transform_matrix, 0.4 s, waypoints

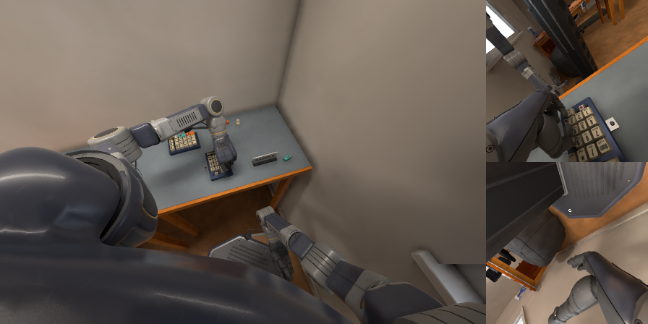R 109 -148 656, -73 -62 27, -19 -19 -96, 96, tips 15 -12 123, 21 106 124, 4 106 125, -13 107 122, -28 104 102. L 395 219 836, 0 0 -100, 76 65 0, 6, tips 17 -32 106, 18 -61 108, 7 -44 69, -10 -40 62, -21 -39 56. Base. Camera 99 26 1437, 48 18 -86, 34 -94 0
right matrix: -0.652 -0.191 -0.733 0.109 0.758 -0.192 -0.624 -0.148 -0.022 -0.963 0.270 0.656; gripper: 0.096; thumb: 0.015 -0.012 0.123; index: 0.021 0.106 0.124; middle: 0.004 0.106 0.125; ring: -0.013 0.107 0.122; little: -0.028 0.104 0.102
left matrix: -0.652 0.758 -0.002 0.395 0.758 0.652 0.001 0.219 0.002 -0.001 -1.000 0.836; gripper: 0.006; thumb: 0.017 -0.032 0.106; index: 0.018 -0.061 0.108; middle: 0.007 -0.044 0.069; ring: -0.010 -0.040 0.062; little: -0.021 -0.039 0.056
base: 0.000 0.000 0.000

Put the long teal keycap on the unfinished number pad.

right matrix: -0.653 -0.189 -0.733 0.108 0.757 -0.192 -0.624 -0.149 -0.022 -0.963 0.269 0.656
left matrix: -0.813 0.582 -0.020 0.466 0.582 0.812 -0.025 0.099 0.001 -0.032 -0.999 0.876; gripper: 0.021; thumb: 0.017 -0.022 0.107; index: 0.017 -0.071 0.108; middle: 0.007 -0.043 0.074; ring: -0.010 -0.041 0.065; little: -0.021 -0.039 0.059
